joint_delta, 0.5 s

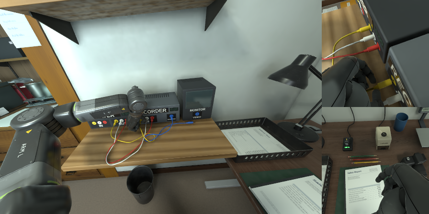R joints 138 64 -97 120 -89 101 -35, 459 -279 163, 38 42 -82, 18 -91 -38, 50, tips 15 2 125, 15 91 125, 7 43 74, -10 40 66, -21 39 60. L joints 128 70 -112 113 -104 101 -6, 480 424 33, 55 -5 -84, 51 -77 38, 5, tips 18 -33 106, 18 -62 107, 6 -44 72, -10 -41 64, -21 -39 58. Torso joints 180. Base. Head 33 22. Camera 158 50 407, 71 50 -50, 53 -84 -9

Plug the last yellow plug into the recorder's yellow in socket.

R500500500500500500500499t500500500i500499500m500500500r500500500l500500500 L499499500499501500500495t500496501i501509501m500501501r500500503l500500501 B500500500
